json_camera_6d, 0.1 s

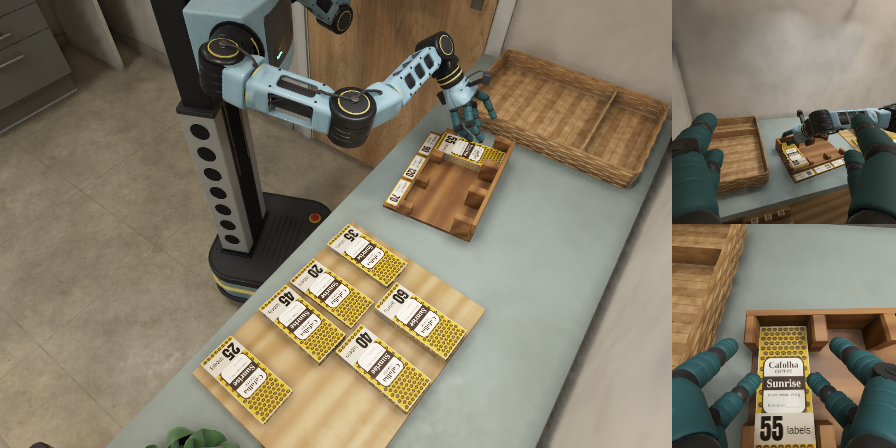R 353 -237 1138, 58 72 38, -50 69 -53, 78, tips 19 -47 131, 19 47 131, -19 29 131, -19 -30 131. L 159 -707 1135, 59 67 -44, -80 44 -41, 112, tips 19 66 131, 19 -66 131, -19 -66 131, -19 66 131. Base. Camera 1687, 0 -62 -79
{"right": {"position": [0.353, -0.237, 1.138], "rotation": [0.642, -0.118, -0.757, -0.498, 0.687, -0.530], "gripper": 0.078, "thumb": [0.019, -0.047, 0.131], "index": [0.019, 0.047, 0.131], "middle": [-0.019, 0.029, 0.131], "ring": [-0.019, -0.030, 0.131]}, "left": {"position": [0.159, -0.707, 1.135], "rotation": [0.083, -0.593, -0.801, -0.800, 0.439, -0.408], "gripper": 0.112, "thumb": [0.019, 0.066, 0.131], "index": [0.019, -0.066, 0.131], "middle": [-0.019, -0.066, 0.131], "ring": [-0.019, 0.066, 0.131]}, "base": [0.000, 0.000, 0.000]}

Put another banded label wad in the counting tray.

{"right": {"position": [0.350, -0.233, 1.134], "rotation": [0.642, -0.118, -0.757, -0.498, 0.686, -0.530], "gripper": 0.078, "thumb": [0.019, -0.047, 0.131], "index": [0.019, 0.047, 0.131], "middle": [-0.019, 0.038, 0.131], "ring": [-0.019, -0.039, 0.131]}, "left": {"position": [0.159, -0.707, 1.135], "rotation": [0.082, -0.593, -0.801, -0.800, 0.440, -0.407], "gripper": 0.112, "thumb": [0.019, 0.066, 0.131], "index": [0.019, -0.066, 0.131], "middle": [-0.019, -0.066, 0.131], "ring": [-0.019, 0.066, 0.131]}, "base": [0.000, 0.000, 0.000]}
